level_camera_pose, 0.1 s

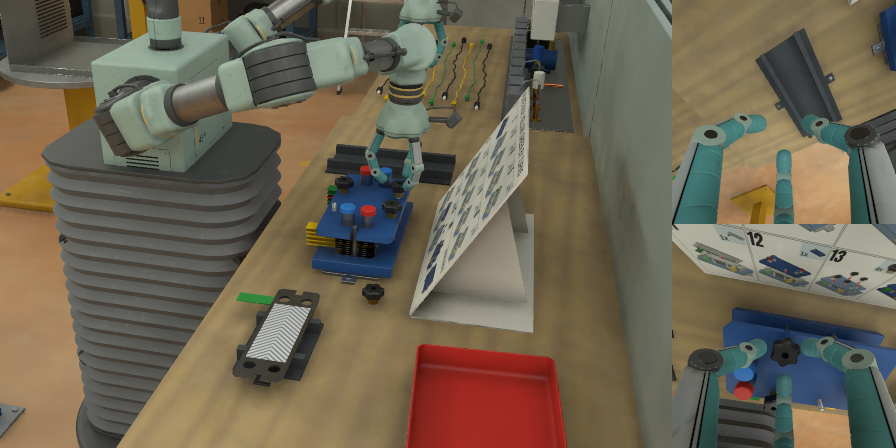R 123 573 1307, -2 100 3, -55 2 -84, 43, tips 0 -29 146, 26 15 146, -25 15 146. L 185 455 1662, 0 100 0, -22 0 -97, 44, tips 0 30 147, 26 -15 146, -26 -15 146. Base. Camera 692, 1 46 89, 100 -1 0
R531643577498600503445502416043t500500500i500500500m500500500 L546614666500600500478500403044t500500500i500500500m500500500 B500500500

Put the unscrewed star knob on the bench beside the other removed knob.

R531643577499600502406500466044t500499500m500500501 L546614665500600500478500403044m500499500
